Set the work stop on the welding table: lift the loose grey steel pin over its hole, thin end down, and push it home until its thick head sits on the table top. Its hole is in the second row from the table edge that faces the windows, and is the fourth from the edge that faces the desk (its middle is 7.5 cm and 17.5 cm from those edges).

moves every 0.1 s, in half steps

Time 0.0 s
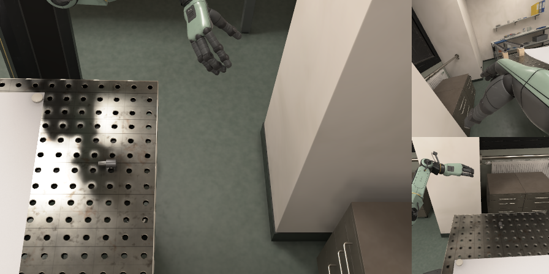C556 R530777506575558468472484405115t519487648i527625649m505626650r484626645e410774556

hold
Rm500498500
Ri497500500m500477498r500488501
Ri495500500m501448482r500451492
Ri493500499m502435455r502430465
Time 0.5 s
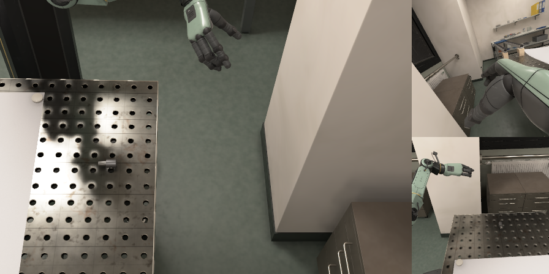C556 R530777506575558468472484405099t519487648i524624649m506586640r483593643e410774556

Rm502453449r503440438
Rm502479464r504471444
Rm501495486
Rm500498492r500500491
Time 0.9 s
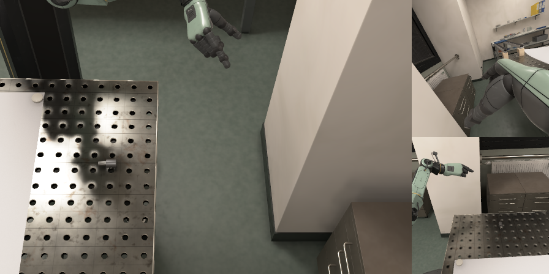C556 R530777506575558468472484405081t520487647i520621650m508552595r487548581e410774556

R500500500i500501500m500500494r500500498
R491500492501500504500t500503501i500497500
R477498480501500514500t500507501i500494500
R460498466504498525500t500510501i500491500
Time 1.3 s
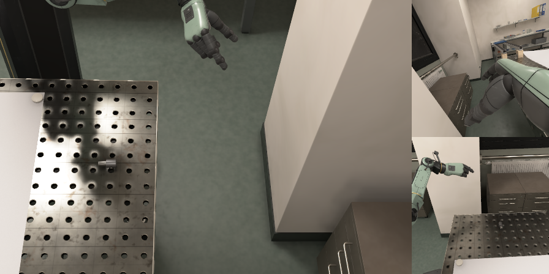C556 R528777504572561469473483405076t520490648i520617650m508553590r487548580e409774556

R446500451506498533500t500511500i500490500
R439504444506500536500t500510500i500490500
R439508444504500537500t500510500i500489500
R441510445506500539500t500511500i500489500
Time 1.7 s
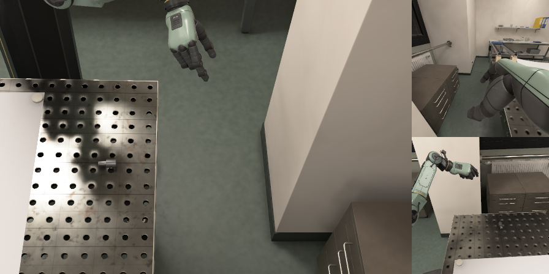C556 R514779492554580473479482404056t520503649i520604650m508553590r487548580e409774556

R442514444506500539500t500512500i500489500
R445516444504500537500t500511500i500489500
R445520444506500539500t500510500i500489500
R445522447506498539500t500510500i500495500
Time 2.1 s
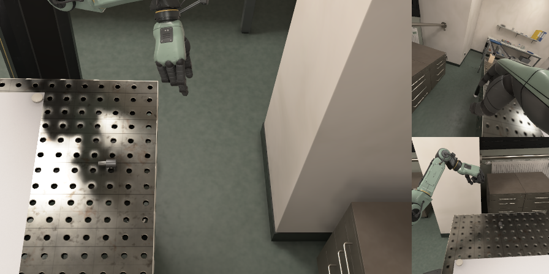C556 R499784479525594478486481403033t520518649i520589650m508552590r487548580e413774553

R446524446503498539500t500510500i500495500
R446530446503500539500t500503499i500494499m500500499r500500499
R447532447506500539500t501514497i502481496m500500497r500500497
R449534449506500539500t499500500i499500500m500500501r499500500
